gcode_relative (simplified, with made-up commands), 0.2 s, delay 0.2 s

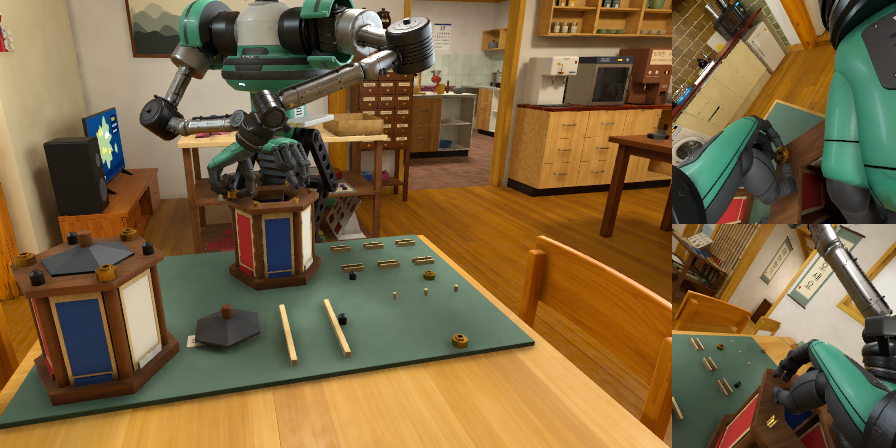R 273 251 215, 16 47 -87, 29 82 50, 15, tips 15 32 124, 24 62 125, 6 62 125, -10 40 66, -21 39 60. L 395 156 193, 0 1 -100, -18 98 1, 11, tips 18 -28 106, 17 -66 108, 6 -43 74, -10 -40 66, -21 -40 59. Base. Camera 1122 775 468, -84 -42 -34, -45 89 0

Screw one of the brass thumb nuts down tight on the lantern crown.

T1 G91 G1 X0.0 Y0.0 Z0.0 A0.0 B0.0 C0.0 S29.5
T2 G91 G1 X-0.7 Y-1.4 Z0.7 A0.1 B0.2 C-23.3 S0.0
T2 M100 (thumb) 0.6 -1.9 -0.7
T2 M100 (middle) 0.0 0.0 -2.8
T2 M100 (ring) 0.0 0.0 -1.3
T2 M100 (little) 1.0 0.0 -1.4
